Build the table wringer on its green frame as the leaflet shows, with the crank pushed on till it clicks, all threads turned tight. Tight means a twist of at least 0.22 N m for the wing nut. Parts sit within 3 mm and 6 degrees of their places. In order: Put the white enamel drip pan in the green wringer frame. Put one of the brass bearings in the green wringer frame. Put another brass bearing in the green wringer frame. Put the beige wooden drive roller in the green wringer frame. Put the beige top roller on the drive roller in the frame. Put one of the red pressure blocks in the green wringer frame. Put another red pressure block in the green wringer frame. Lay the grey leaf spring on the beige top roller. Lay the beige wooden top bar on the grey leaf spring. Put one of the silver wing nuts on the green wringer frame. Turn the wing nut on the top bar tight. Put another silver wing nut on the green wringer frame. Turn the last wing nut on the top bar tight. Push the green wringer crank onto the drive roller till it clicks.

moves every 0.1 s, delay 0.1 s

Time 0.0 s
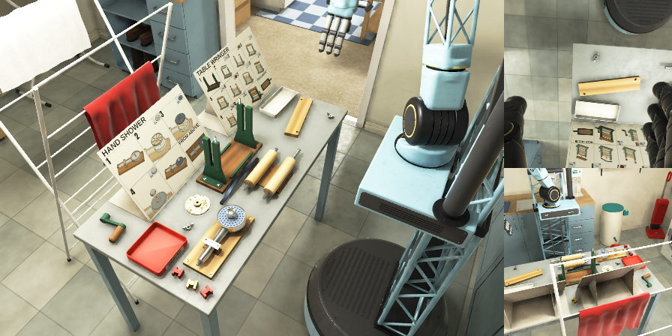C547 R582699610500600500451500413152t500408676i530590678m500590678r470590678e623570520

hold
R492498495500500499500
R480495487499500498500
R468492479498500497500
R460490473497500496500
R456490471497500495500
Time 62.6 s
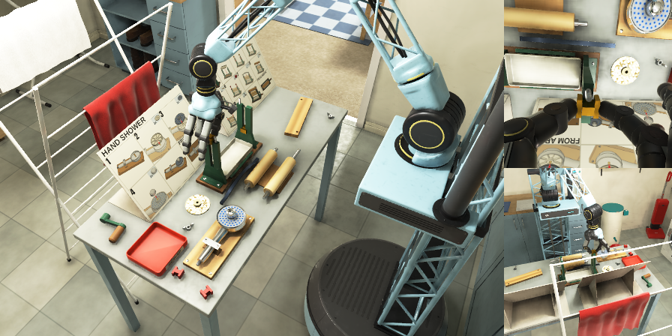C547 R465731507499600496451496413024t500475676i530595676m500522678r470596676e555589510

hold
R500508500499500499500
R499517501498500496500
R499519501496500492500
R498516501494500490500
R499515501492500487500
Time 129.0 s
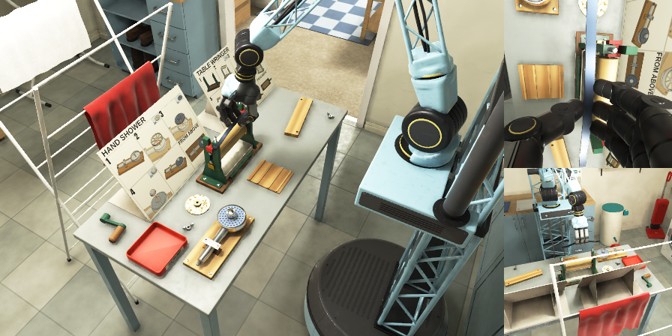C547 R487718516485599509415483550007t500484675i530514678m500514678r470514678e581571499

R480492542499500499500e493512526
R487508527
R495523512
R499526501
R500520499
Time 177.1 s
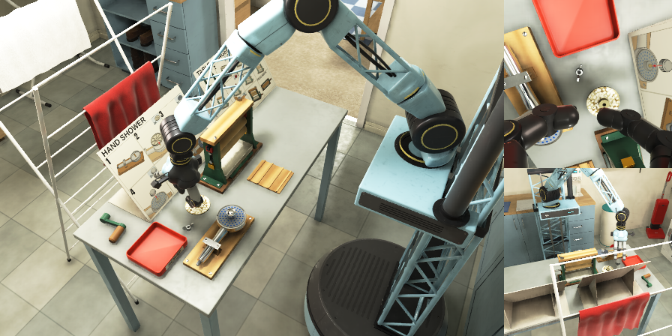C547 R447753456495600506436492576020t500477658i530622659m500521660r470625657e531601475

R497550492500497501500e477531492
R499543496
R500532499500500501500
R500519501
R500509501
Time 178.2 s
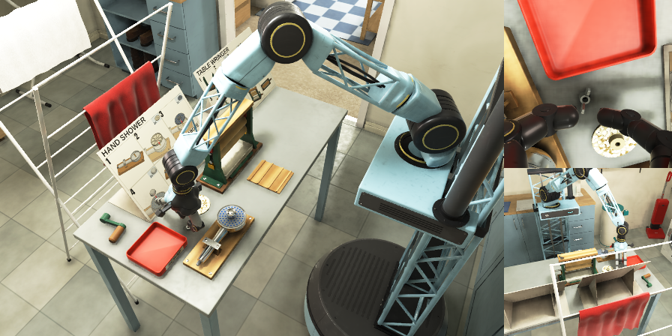C547 R446777453494600506433491573020t500477658i530622659m500521660r470625657e519618471

R502516500
R501517500
R500512500
R501510501
R501510500
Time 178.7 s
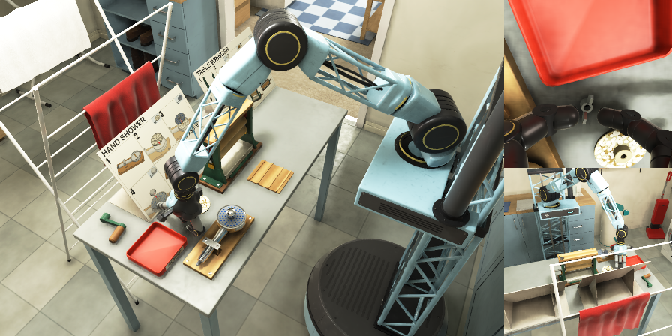C547 R446784453494600506433491573020t500477658i530622659m500521660r470625657e516623469

R500510500
R500509500
R500506500
R500502500
R500501500t500502501i500502498m500499500
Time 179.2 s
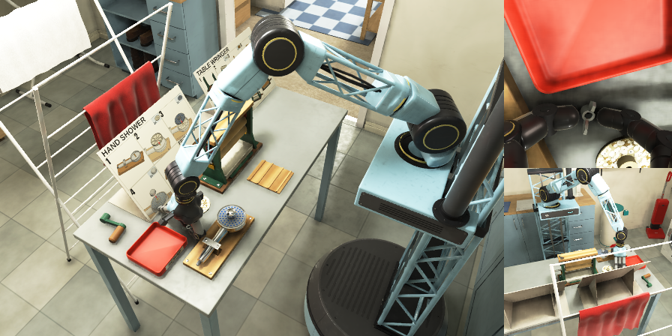C547 R446788453494600506433491573020t500478657i530622659m500521660r470625657e515626469

Rt500505501m500495500
hold
R500501501i500503497m500495500
Rt500503500m500499500
Rt500499500i500503497m500498499r500499501
Rt500501499i500499500m500496498r500494505
Rt500500499i500496503r500493506
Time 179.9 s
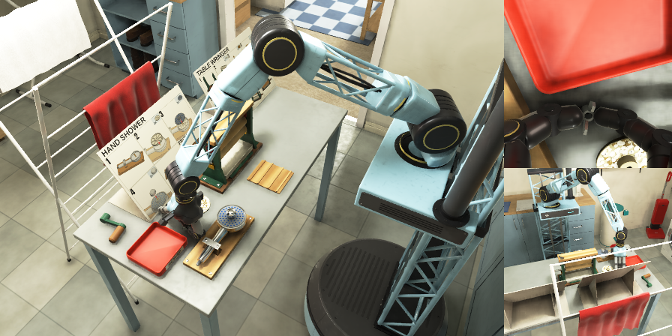C547 R446788452494600506433491573012t500482658i530621661m500517660r470625657e515625469

Rt500502499i500495504m500495498r500492506
Ri500497502r500492506
Ri500499501r500492506
Rr500492505
Ri500501499r500492505
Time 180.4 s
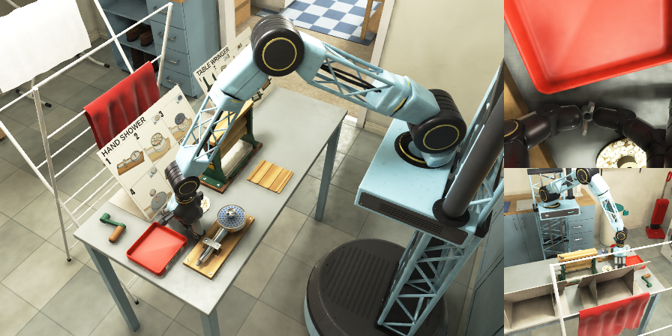C547 R446788453494600506433491574011t500481657i530610669m500516660r470613666e515626469

Rr500492505
R500495500r500493504
R500490500r500494504
R500486500500499500500
R501484501500498500500
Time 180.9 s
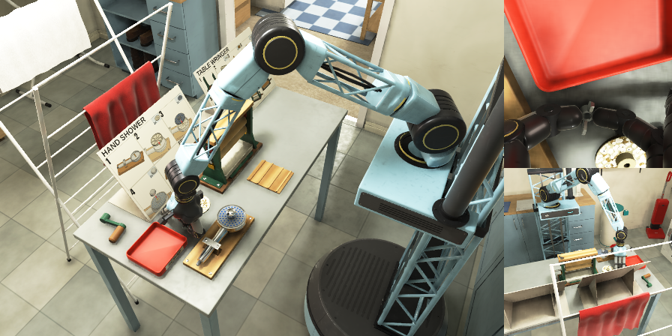C547 R446785453494600506433491573011t500481657i530607671m500515659r470602673e516623469

R500478501500494499500e507487511
R500470500500490499500e510483516
R500461500500486499500
R500454500499484499500
R500450500499482498500
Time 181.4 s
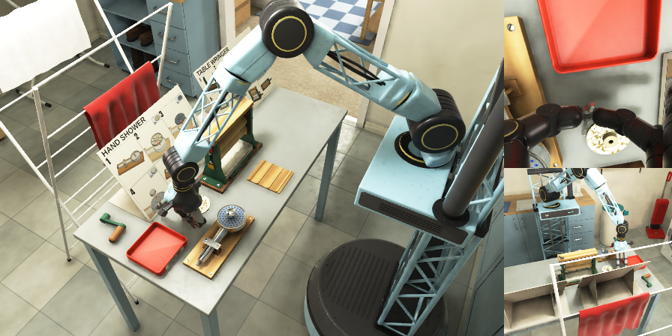C547 R446772453494600506423492563011t500481657i530607671m500515659r470600674e521615474

R500450502500482498500
R501451503500482499500
R502453504499482499500
R503456509499482498500
R505459513499482498500e520484525
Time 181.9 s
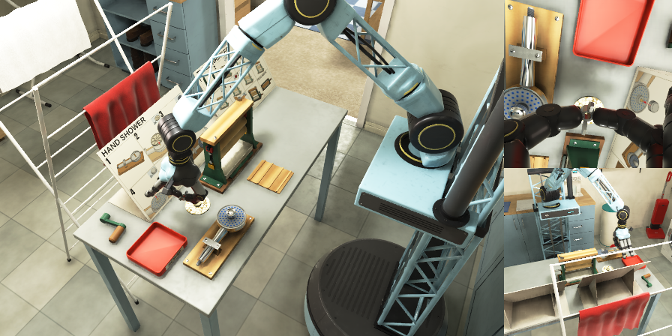C547 R447745453493600503406493533011t500481657i530607671m500515659r470600674e533601484

R507462517499482499500e522484526
R510465521500482499500e522485524
R512469526500482499500
R512473530499482499500
R515476535499482499500
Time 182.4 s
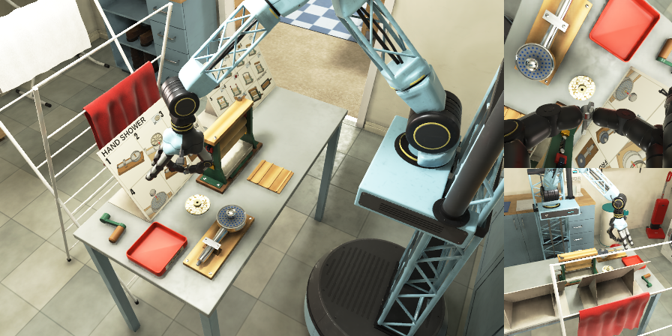C547 R451725463494600501400494499011t500481657i530607671m500515659r470600674e545592496

R517478538500482499500
R518480540500482500500
R519482543499482500500
R520483544499482499500
R520484543500482499500e527495527
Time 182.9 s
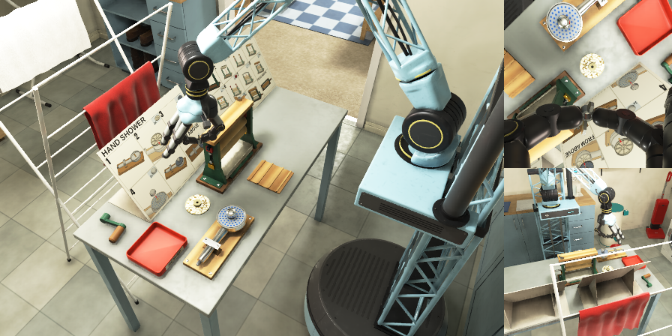C547 R461712486494600497408493461011t500481657i530607671m500515659r470600674e564584512

R517491539500482500500e523498526
R515500534499482500500
R510516522499483500500
R504530511500484500500
R501533503500487500500
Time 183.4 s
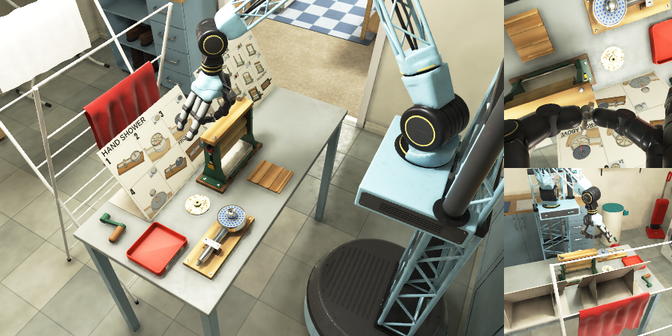C547 R469712503494600495424492435011t500481657i530607671m500515659r470600674e572585523

R500528500500491500500
R501520500500495501500
R500514500500498501500
R500508500
R500504500
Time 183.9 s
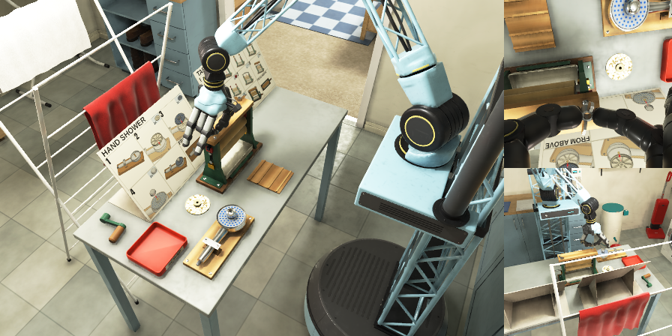C547 R469726504495600494435492424011t500481657i530607671m500515659r470600674e566591529

hold
hold
hold
R500504500501500500500
R500508500502500499500
R500508500
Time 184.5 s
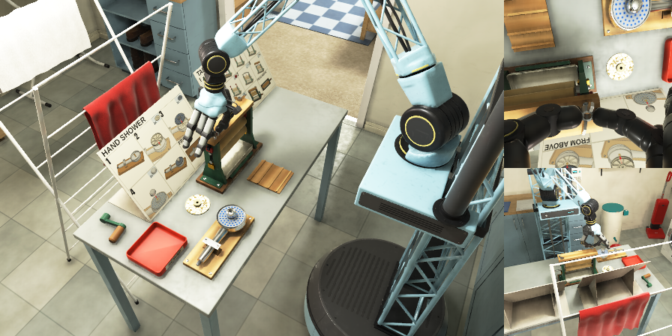C547 R469727504494600494435492424011t500481657i530607671m500515659r470600674e565591528

R500506500
hold
hold
hold
R500500500500514500500
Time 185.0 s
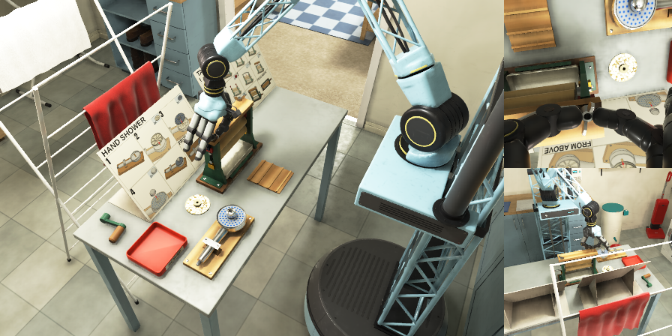C547 R469730504495600496435494424011t500481657i530607671m500515660r470600674e564592528

R500500500500529500500e499492486
R500500500500534501500
R500501500500534501500
R500501500500534500500
R500501500500534500500
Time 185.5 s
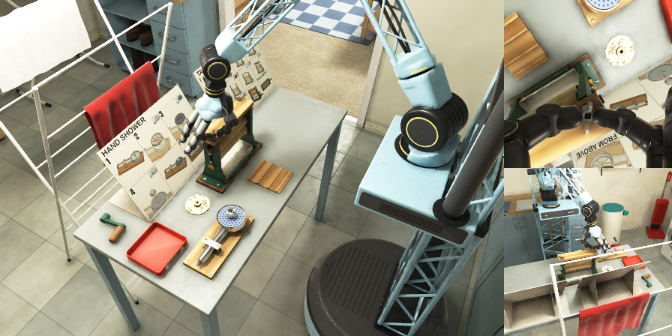C547 R469730504493600498405493468011t500481657i530607671m500516660r470600674e562588518

R500500500500534500500
R500500500500534500500
R500501500500534500500
R500500500501534500500
R500500500501534500500e495497482
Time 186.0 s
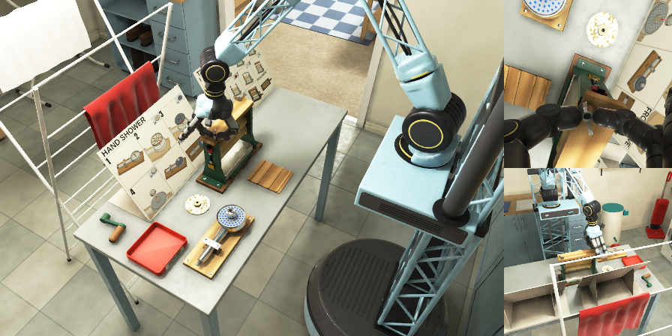C547 R469730504494600502406493532011t500481657i530607671m500516660r470600674e559584506

R500501500500534500500
R500501501500534500500
R500501501501532500500
R500500500501520500500
hold
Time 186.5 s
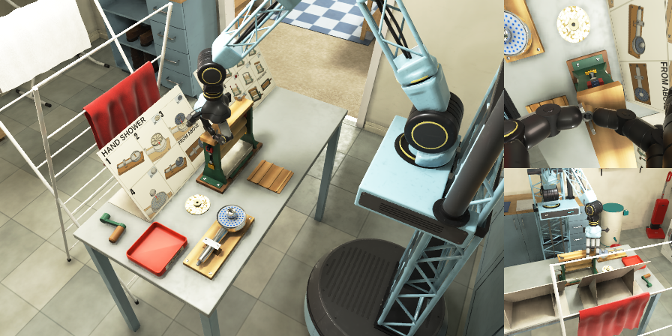C547 R469730504497600506442493581011t500481657i530607671m500516660r470600674e557583498

R500500501
hold
Ri500503498m500497499
Rt500501500i500501499m500499500
Rt500499500i500501500m500501500
hold
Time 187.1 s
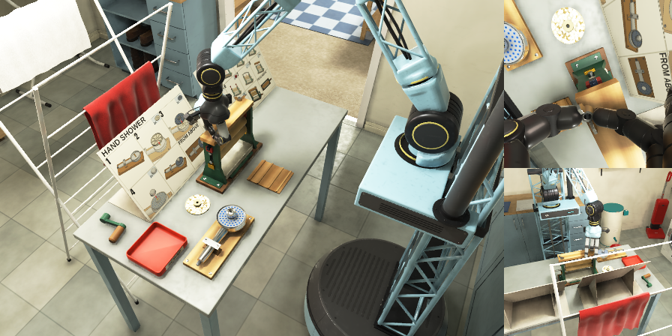C547 R469730504497600506443493582011t500481657i530605672m500516660r470600674e557583498

Rt500499500i500502499m500501500
Rt500498500m500501500
Rt500496500i500499501m500503500
Rt500492500i500506496m500507500r500508495
Rt500494500i500510493m500507500r500515490
Ri500507495r500516489
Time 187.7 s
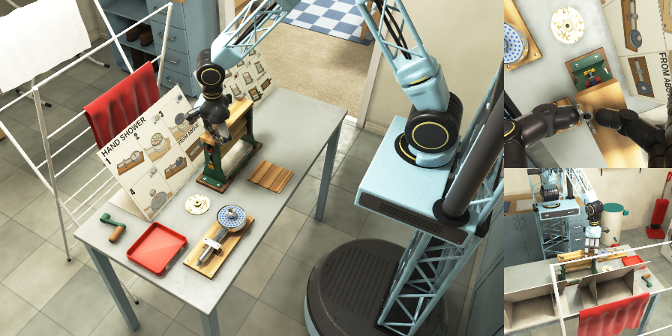C547 R469730504497600506443493582019t500477657i530607671m500519660r470602673e557583498

Ri500510492r500515489
Ri500509492r500510492
Rt500500501m500501500r500508494
R501494500499499500500t500496501i500508493m500504500
R501489500499497500500t500493500i500509492m500508500
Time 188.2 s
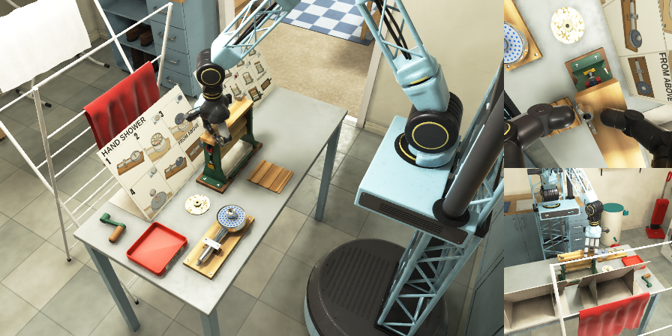C547 R469730504497600506443493582028t500473657i530618663m500524660r470622659e557583498

R502491501500494500500t500490502i500508493m500510502
R503496500500491499500t500489507i500504496m500511507
R503499500499489498500t500488512m500511511
R503498501499489498500t500488515m500512515
R503498501499488499500t500491512m500508511
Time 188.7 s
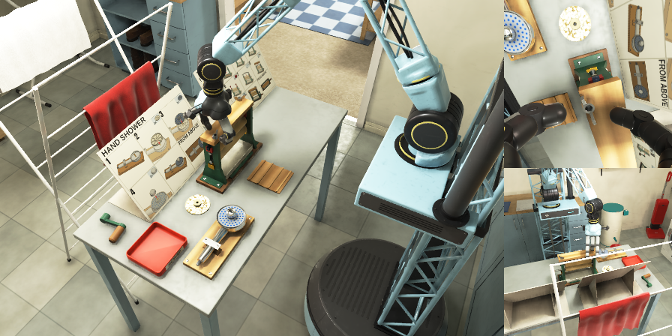C547 R470727504497600505433495574055t500460664i530624657m500539667r470625657e559582499

R503498500498488499500
R504498501498488499500
R504499501499488499500
R504499501499488499500
R503498500499488499500
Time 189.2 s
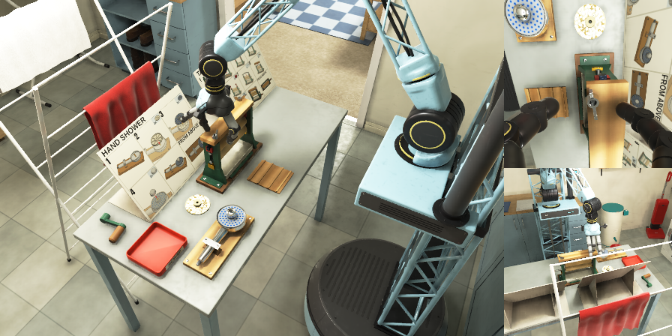C547 R472726505499600502416498555073t500450677i530625656m500547678r470625657e562582504

R503498501498489499500
R504498501498489499500
R506499501499490499500
R508500501500491499500
R507500501500492500500
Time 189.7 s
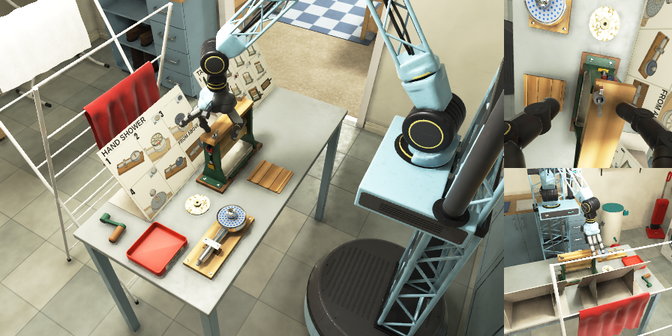C547 R474725505500600500407500537072t500451676i530625656m500547678r470625657e563582507

R506500501500494500500
hold
hold
hold
R510500502
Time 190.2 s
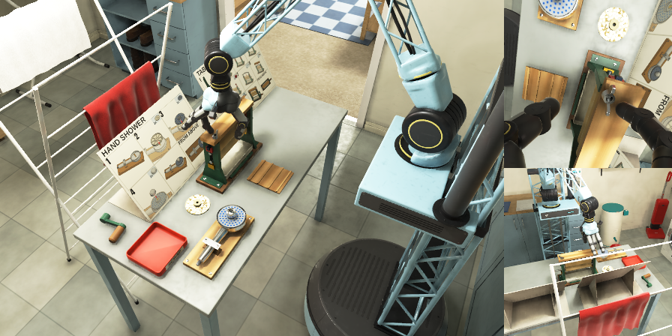C547 R477725505500600500404500529072t500451676i530625656m500547678r470625657e565581508

R520500503e514493502
R523499497
R519500489
R511500482m500496500
R504500479m500495500
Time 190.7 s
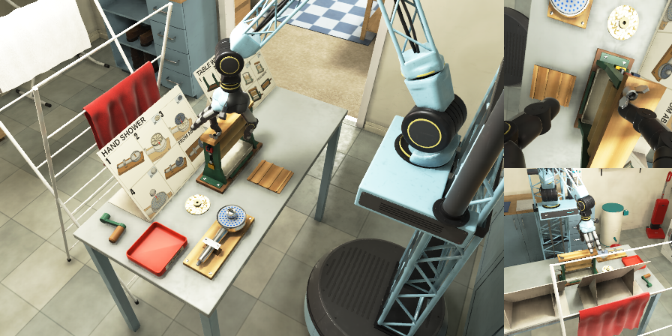C547 R485725503500600500404500529075t500451676i530625656m500550678r470625657e571577505

R494500480m500494500
R486500482
R480501490
R478502500
R480501510m500504501
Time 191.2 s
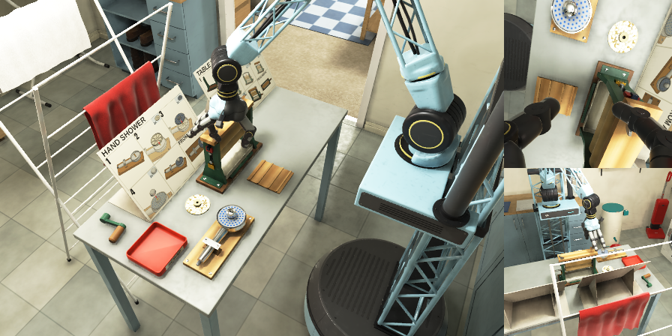C547 R481725495500600500405500530067t500451676i530625656m500541678r470625657e567579503

R485501517m500505501
R495501521m500506501
R504500522m500506500
R513499518
R519500511
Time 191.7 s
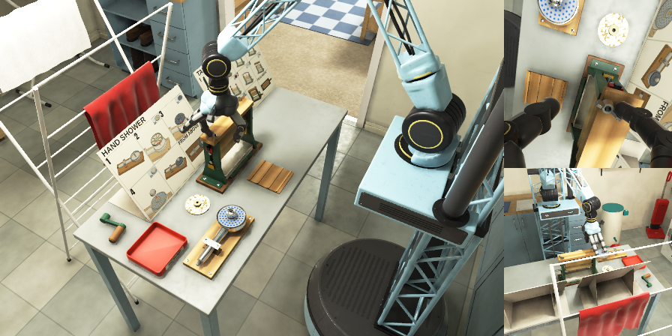C547 R476725503500600500404500529072t500451676i530625656m500547679r470625657e564582507

R522500501
R520500492m500497500
R514500484m500495500
R507500479m500494500
R497500478m500492500e496500496
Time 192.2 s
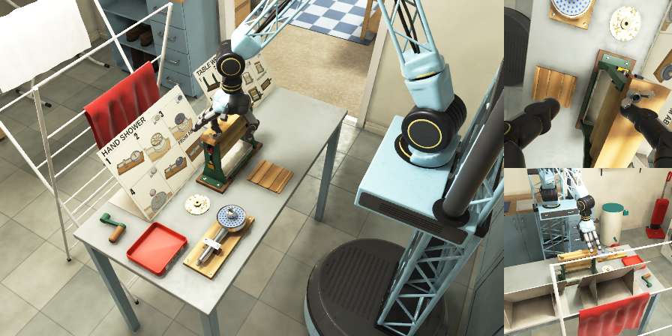C547 R486725502500600500404500530076t500451676i530625656m500551678r470625657e570577504

R489500480m500493499
R482500487
R478501496
R478501507m500503500
R483501515m500505501
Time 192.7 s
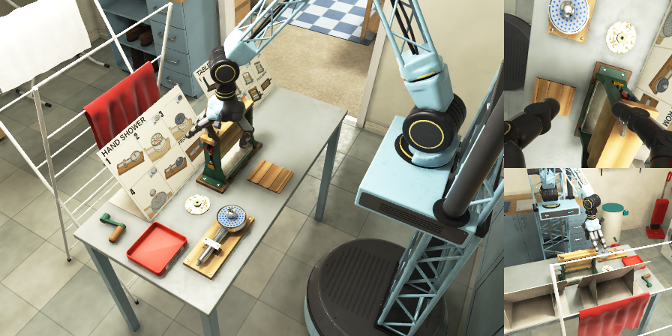C547 R480725495500600500405500530066t500451676i530625656m500541677r470625657e566579504

R492501520m500506501
R501500522m500506501
R510500519m500506501
R518500514
R522500504
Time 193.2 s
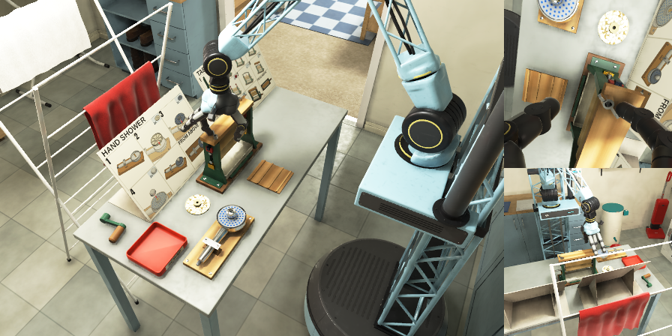C547 R477726504500600500404500529074t500451676i530625656m500548678r470625657e565582508

R521500496m500498500
R516500487m500496499
R510500481m500494499
R501500478m500492499
R492500478m500493499
